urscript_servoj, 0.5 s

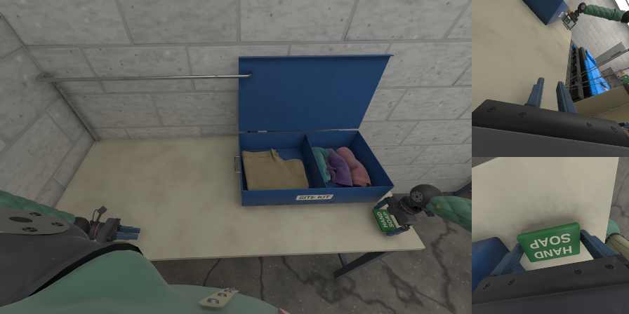R joints 59 60 -95 89 -95 57 98, 693 -452 23, -6 17 -98, -94 -34 0, 110. L joints 26 88 -104 103 21 53 -144, 268 509 51, 36 -87 -33, -74 -48 47, 26. Torso joints 924. Base. Head 20 49. Camera 132 29 860, 62 23 -76, 34 -94 0
servoj([1.0382, 1.0475, -1.6546, 1.5446, -1.6525, 0.9881, 1.7075]) # right
rq_move(1) # right
servoj([0.4574, 1.5401, -1.8153, 1.8009, 0.3714, 0.9174, -2.5106]) # left
rq_move(195) # left
set_torso([0.924])
set_base([0.000, 0.000, 0.0000])
set_head([0.3506, 0.8511])

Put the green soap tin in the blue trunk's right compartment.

servoj([1.0323, 1.0419, -1.6550, 1.5378, -1.6556, 0.9833, 1.7074]) # right
rq_move(10) # right
set_base([0.000, 0.000, 0.0001])
